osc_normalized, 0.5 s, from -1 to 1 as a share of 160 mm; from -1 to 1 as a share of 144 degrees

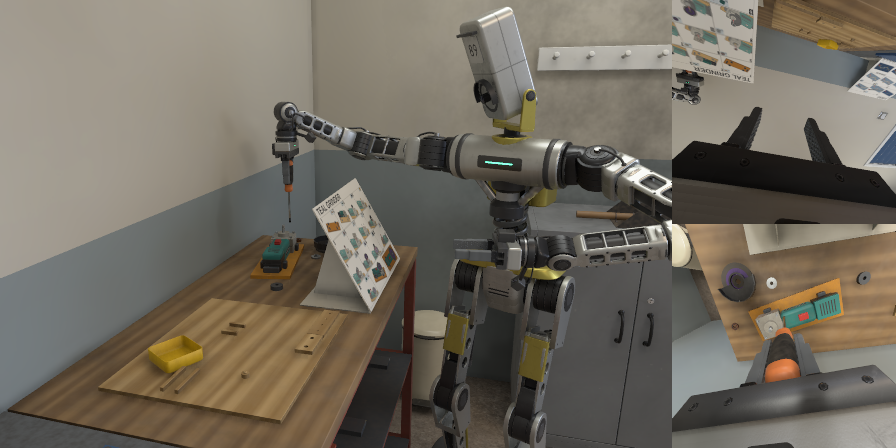R 240 -635 267, 0 1 -100, 88 47 1, 29. L 409 46 215, 50 -87 0, 87 50 -1, 60. Base. Camera 1433 539 584, -74 -61 -27, -63 77 -1

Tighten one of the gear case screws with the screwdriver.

[-0.075, -0.074, -0.269, 0.003, 0.002, 0.048, 0.66, 0.000, 0.000, 0.000, 0.000, 0.000, 0.000, -0.09, 0.000, 0.000, 0.000]
